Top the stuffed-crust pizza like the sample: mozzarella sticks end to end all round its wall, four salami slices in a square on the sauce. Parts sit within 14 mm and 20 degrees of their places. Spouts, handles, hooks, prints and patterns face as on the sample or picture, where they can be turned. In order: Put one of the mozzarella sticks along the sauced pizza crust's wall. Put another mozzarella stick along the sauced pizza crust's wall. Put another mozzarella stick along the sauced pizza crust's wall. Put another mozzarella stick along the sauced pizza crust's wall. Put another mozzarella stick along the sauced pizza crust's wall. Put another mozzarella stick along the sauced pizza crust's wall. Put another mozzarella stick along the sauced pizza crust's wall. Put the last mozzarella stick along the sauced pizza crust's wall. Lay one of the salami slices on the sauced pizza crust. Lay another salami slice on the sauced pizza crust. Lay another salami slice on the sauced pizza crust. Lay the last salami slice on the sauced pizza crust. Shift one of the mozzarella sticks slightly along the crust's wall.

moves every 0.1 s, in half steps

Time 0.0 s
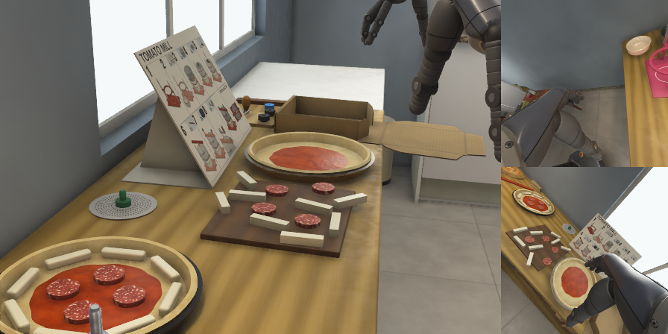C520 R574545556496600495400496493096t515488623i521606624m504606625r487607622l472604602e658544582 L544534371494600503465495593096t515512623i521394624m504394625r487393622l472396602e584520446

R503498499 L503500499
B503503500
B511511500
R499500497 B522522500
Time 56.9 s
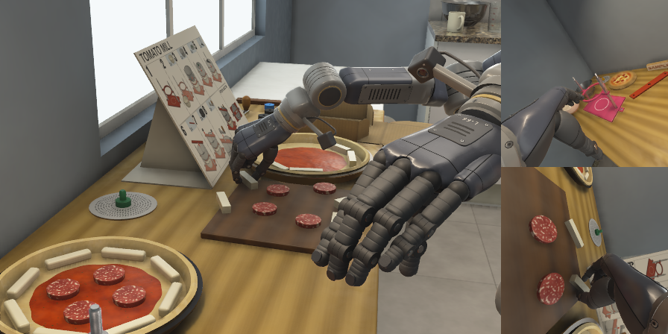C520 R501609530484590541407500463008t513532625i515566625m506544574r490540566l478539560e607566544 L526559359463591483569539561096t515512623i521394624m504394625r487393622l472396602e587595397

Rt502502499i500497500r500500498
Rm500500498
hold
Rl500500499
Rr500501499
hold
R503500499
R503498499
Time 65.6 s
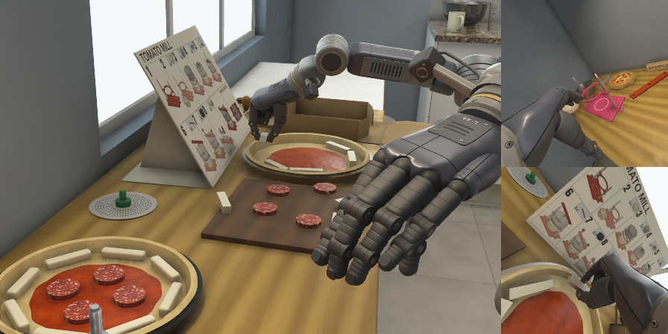C520 R510600571492596525402488515004t515534624i516560626m507544571r490541563l479540556e617565552 L526559359463591483569539561096t515512623i521394624m504394625r487393622l472396602e587595397

hold
hold
hold
hold
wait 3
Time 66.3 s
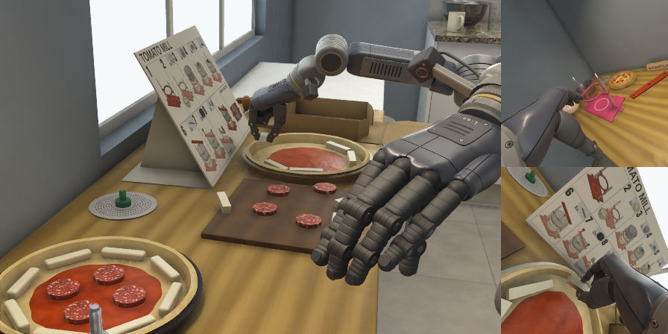C520 R510600571492596526402488515004t515534624i516560626m507544571r490541563l479540556e617565552 L526559359463591483569539561096t515512623i521394624m504394625r487393622l472396602e587595397

R503522499499498502500
R503544499499494502500
R503542499
R501528498
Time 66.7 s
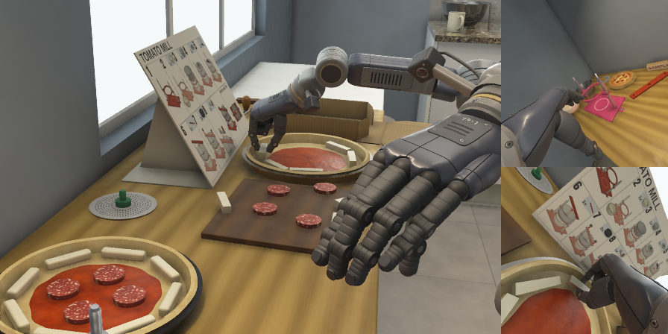C520 R510607571491596525402487512004t515534624i516560626m507544571r490541563l479540556e618568551 L526559359463591483569539561096t515512623i521394624m504394625r487393622l472396602e587595397

R501514498
hold
hold
Rt500503499i500497499
Rt500500499i500501499m500500501r500499501l500500501
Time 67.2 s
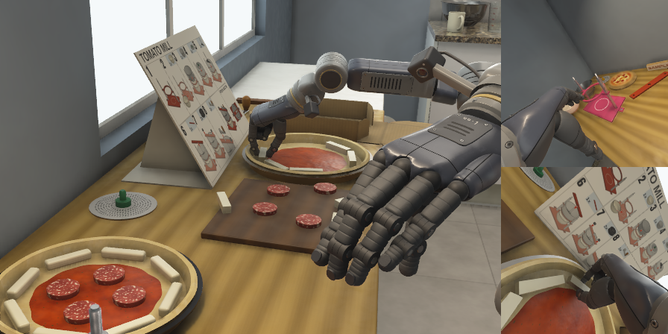C520 R510609571491596525402487512004t515534624i516560626m507544571r490541563l479540556e618568550 L526559359463591483569539561096t515512623i521394624m504394625r487393622l472396602e587595397

Rt500496500i499504499m500500503r500500502l500500502
Rt500495500i499505500m500499503
Rt500495500m500500502r500500502l500500502
Rt500495500m500500501
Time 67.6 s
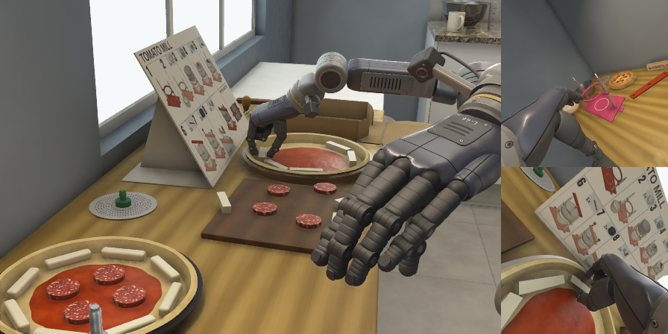C520 R509609571491596525402487512009t515530624i515564625m507544574r490541565l479540558e618568550 L526559359463591483569539561096t515512623i521394624m504394625r487393622l472396602e587595397

R503498499t500496501i500501500l500499501
Rt500497501
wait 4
R504500502t501498500
hold
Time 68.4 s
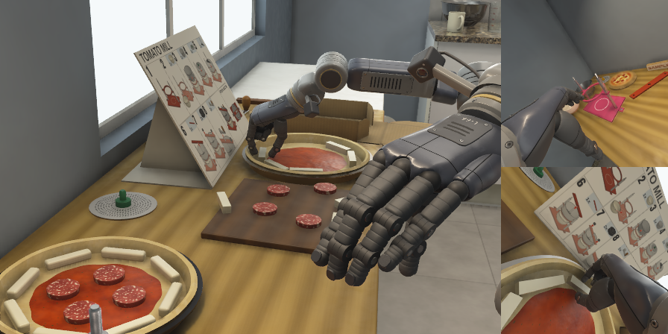C520 R510609571491596525402487512012t515528624i515565625m507544574r490540566l479539559e618568550 L526559359463591483569539561096t515512623i521394624m504394625r487393622l472396602e587595397

hold
Rt500498501
hold
R503496499t500497501i500502500
R501474498t500496500
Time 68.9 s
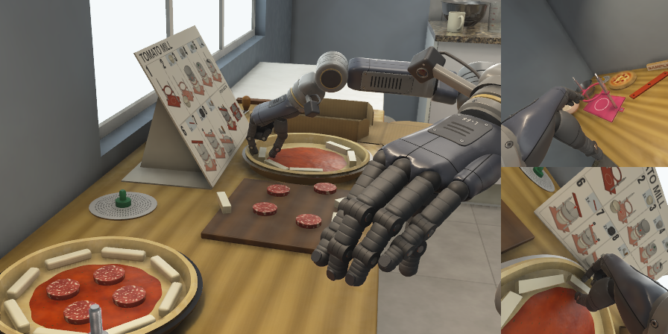C520 R510609571491596525401488512014t516526625i515566625m507544574r490540566l479539559e618568551 L526559359463591483569539561096t515512623i521394624m504394625r487393622l472396602e587595397

R499450493502498501500
R492436465504496500500t499500500e486476511
R485438435505494498500
R479456410508490497500t500502500
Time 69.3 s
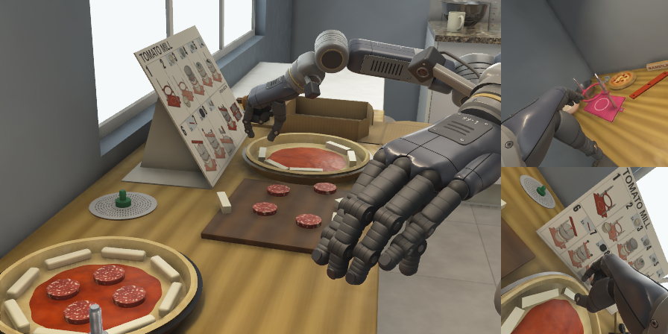C520 R507596561490596528401488508015t515525625i515567625m507544574r490540566l479539559e616564552 L526559359463591482569539561096t515512623i521394624m504394625r487393622l472396602e587595397

R476480397509488495500
R473494394511488496500
R473496394511488496500e454488471
R473498394512486494500e449482469
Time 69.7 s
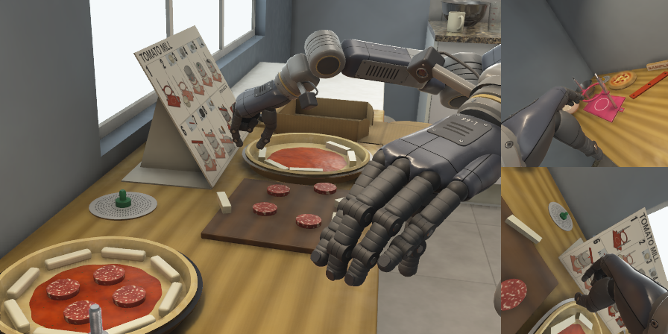C520 R501594539491593535400491498014t515526625i515567625m507544574r490540566l479539559e607563547 L526559359463591483569539561096t515512623i521394624m504394625r487393622l472396602e587595397

R473500394512486494500e448482461
R473502394510486494500
R475504395510488494500
R476514397510490494500
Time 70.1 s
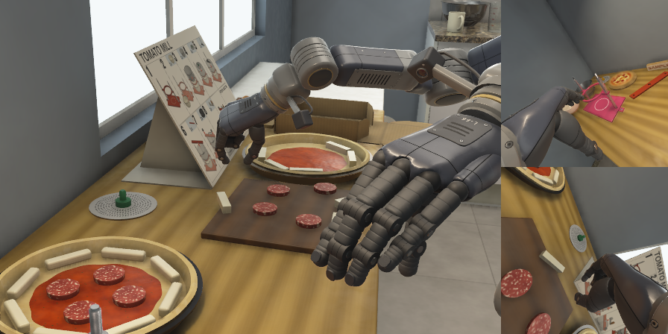C520 R495596516492591541401497488014t515526625i515567625m507544574r490540566l479539559e595559537 L526559359463591483569539561096t515512623i521394624m504394625r487393622l472396602e587595397

R475520404509490495500
R482522422
R488522446503496499500e476490462
R495514473e487492481
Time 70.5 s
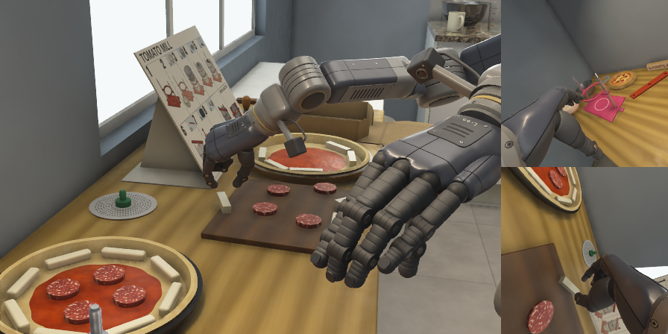C520 R491601500492589545401500483014t515526625i515567625m507544574r490540566l479539559e588557525 L526560358463591483569539561096t515512623i521394624m504394625r487393622l472396602e587595397

R501502494
hold
hold
hold
hold
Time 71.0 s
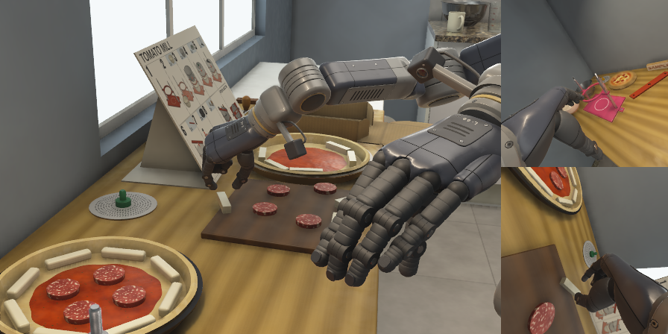C520 R491601500492589545401499483014t515526625i515567625m507544574r490540566l479539559e587557524 L526560359463591483569539561096t515512623i521394624m504394625r487393622l472396602e587595397

R501520507
R500540513
R501540512
R503528504
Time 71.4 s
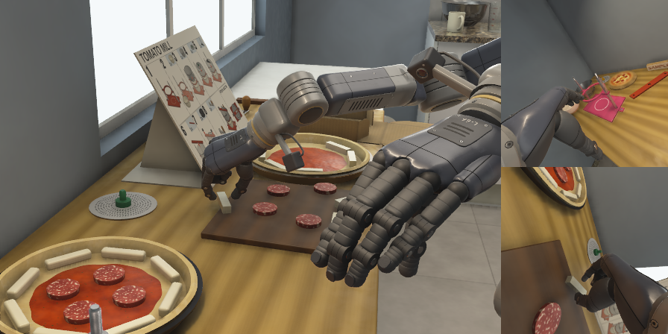C520 R491607502492589544401500483014t515526625i515567625m507544574r490540566l479539559e588559524 L526560358463591483569539561096t515512623i521394624m504394625r487393622l472396602e587595397

hold
R503502499
hold
hold
Rt500505500i500496500
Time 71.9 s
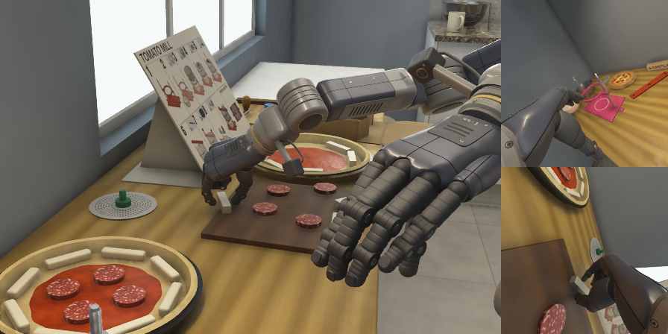C520 R490609502492589544401499483014t515526625i515567625m507544574r490540566l479539559e589560523 L526560358463591483569539561096t515512623i521394624m504394625r487393622l472396602e587595397

Rt500506500i500495500
Rt500506500i500495500
Rt500506500i500494500
Rt500503499i500497499
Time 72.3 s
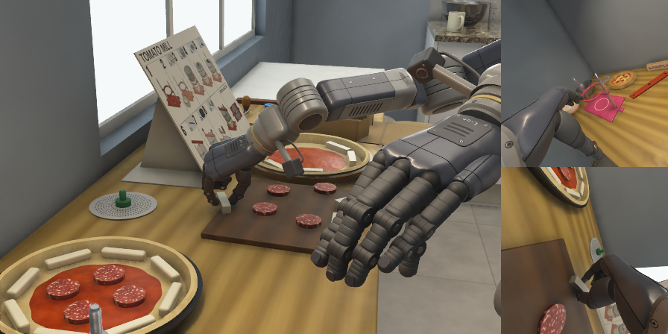C520 R491609502492589544401499483005t515532625i515561626m507544574r490540566l479539559e589560523 L526560358463591483569539561096t515512623i521394624m504394625r487393622l472396602e587595397

Rt500503499i500497499m500500499r500500499l500500499
Rt501504499i501496499m500500498
Rr500500498l500500498
Rt500504499
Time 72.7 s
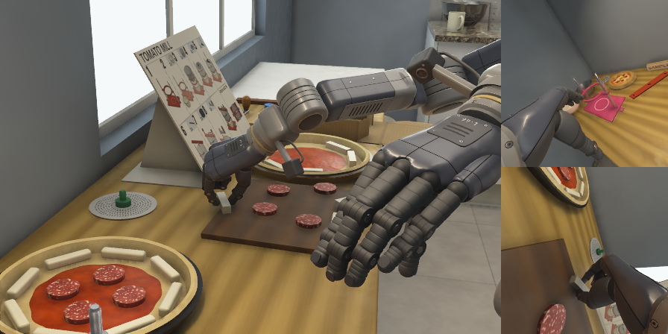C520 R490609502492589544401499483004t515533625i516560626m507544573r490540565l478539558e589560524 L526560358463591483569539561096t515512623i521394624m504394625r487393622l472396602e587595397

R504496502m500500499
R504490502
R504470502
R506450505500502500500
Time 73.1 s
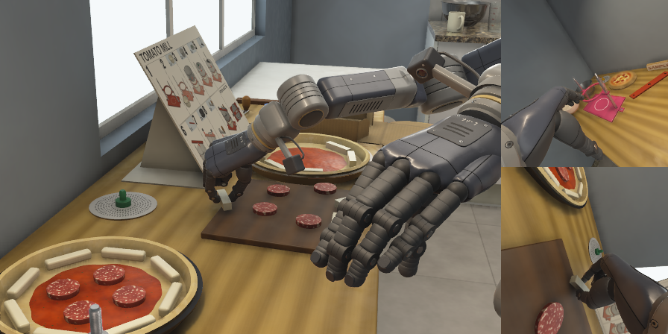C520 R491606502492589544401499483004t515533624i516560626m507544572r490540564l478539557e589560524 L526560358463591483569539561096t515512623i521394624m504394625r487393622l472396602e587595397

R526440524499514497500
R549442541499524497500
R562460552499530497500e519498538
R567482559499536497500e521504535
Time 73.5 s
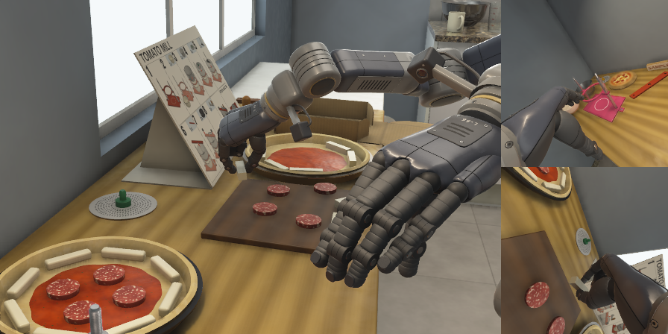C520 R499595509500590544400501498004t515534624i516560626m507544572r490540564l478539557e591558531 L526560358463591483569539561096t515512623i521394624m504394625r487393622l472396602e587595397

R565494558500538496500
R561500554498536495500
R558500550497536496500
R557500547499536497500
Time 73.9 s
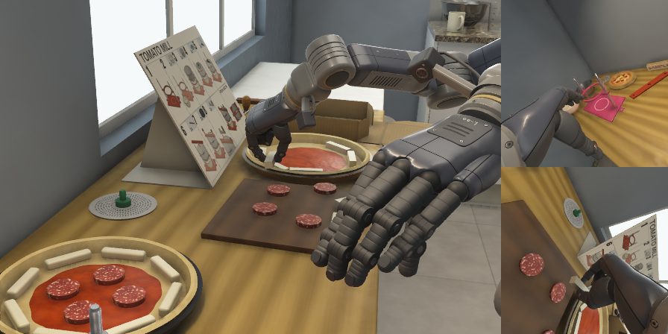C520 R511594520512590542402503522004t515534624i516560626m507544572r490540564l478539557e596561536 L526560359463591483569539561096t515512623i521394624m504394625r487393622l472396602e587595397

R554500548499536497500
R554500548497538496500
R556500549497536496500e518506518
R558500550499536497500e522506519
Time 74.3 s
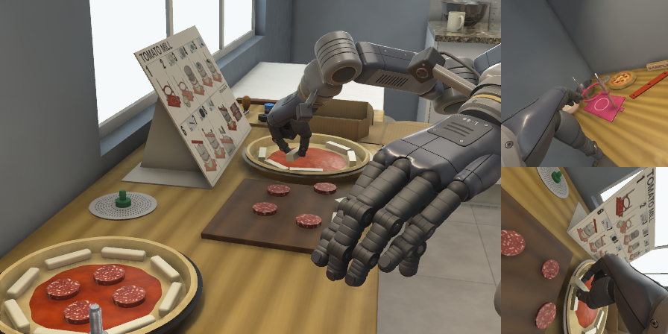C520 R525595531526590534414505550004t515534624i516560626m507544572r490540564l478539557e601564540 L526560359463591483569539561096t515512623i521394624m504394625r487393622l472396602e587595397

R561502554499536497500e524510518
R563506555497536496500
R567512559496534498500
R567518559498532499500
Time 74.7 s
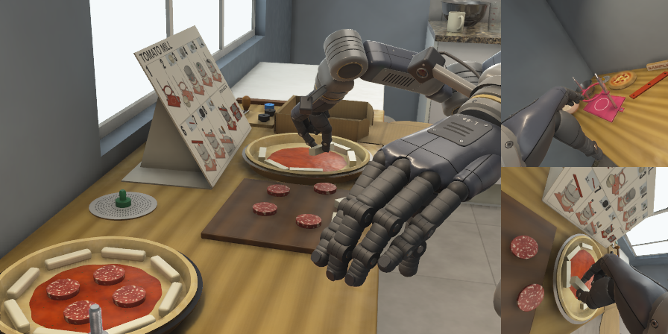C520 R537596542534590526428508569004t515534624i516560626m507544572r490540564l478539557e608568544 L526560359463591483569539561096t515512623i521394624m504394625r487393622l472396602e587595397

R556522549498524499500
R542522533498516499500
R523512518
R509504504501502498500
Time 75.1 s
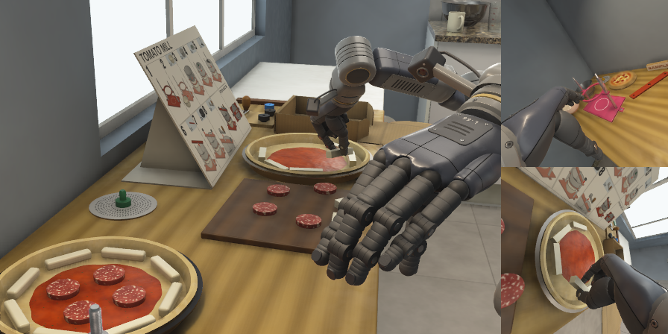C520 R548601551538591518440509580004t515534624i516560626m507544572r490540564l478539557e616572546 L526559359463591483569539561096t515512623i521394624m504394625r487393622l472396602e587595397

hold
R501498498
hold
hold
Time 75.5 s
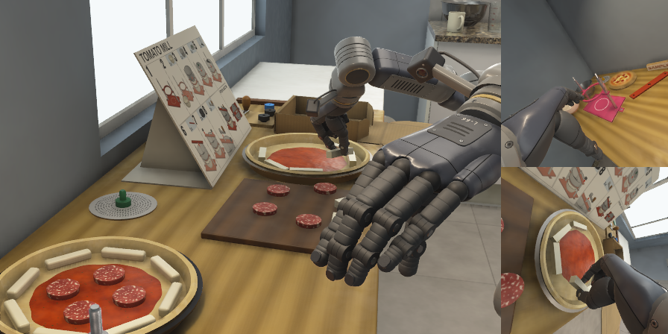C520 R548601551538590518441509580004t515534624i516560626m507544572r490540564l478539557e616572546 L526559359463591483569539561096t515512623i521394624m504394625r487393622l472396602e587595397

R502498501
R500498500
R500498500
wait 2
R505522494500502500500
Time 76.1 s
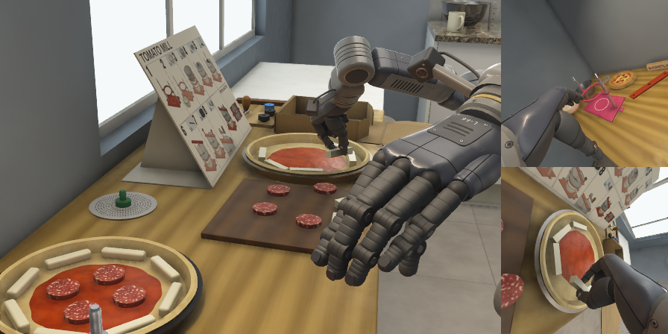C520 R548600551538590518441509580004t515534624i516560626m507544572r490540564l478539557e615572546 L526559359463591483569539561096t515512623i521394624m504394625r487393622l472396602e587595397

R510544489500504500500e509514491
R509544491502504501500
R504528497
R503514499
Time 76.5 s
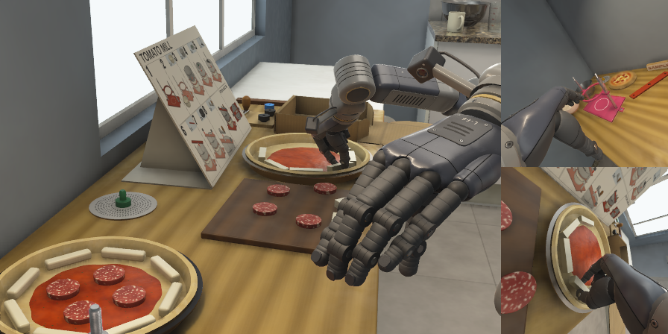C520 R549609550539590518443508581004t515534624i516560626m507544572r490540564l478539557e617575544 L526559359463591483569539561096t515512623i521394624m504394625r487393622l472396602e587595397

hold
hold
hold
R499498502t500502499i500497499
